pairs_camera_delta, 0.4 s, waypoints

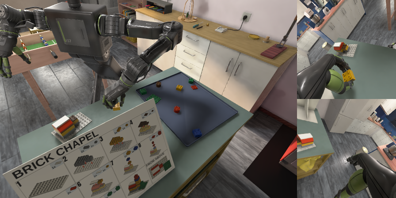R -597 -142 727, -1 73 69, -22 67 -71, 96, tips 15 -12 123, 21 106 124, 4 106 125, -13 107 122, -28 104 102. L -148 26 720, -1 73 68, 98 -13 14, 27, tips 15 -26 125, 24 -68 126, 6 -68 126, -10 -43 56, -22 -42 51. Base. Camera 626, 1 -73 -69

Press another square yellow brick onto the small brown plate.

R: position x=-1 y=+0 z=+0 rotation rx=-0.2 ry=+0.0 rz=+0.0 | L: position x=-78 y=+5 z=-9 rotation rx=-0.3 ry=+12.9 rz=+12.7 grip=-15 thumb thumb_x=+0 thumb_y=-9 thumb_z=-2 index index_x=-1 index_y=+4 index_z=-1 middle middle_x=+0 middle_y=+6 middle_z=-2 ring ring_x=+0 ring_y=+0 ring_z=+1 little little_x=+0 little_y=+0 little_z=+1
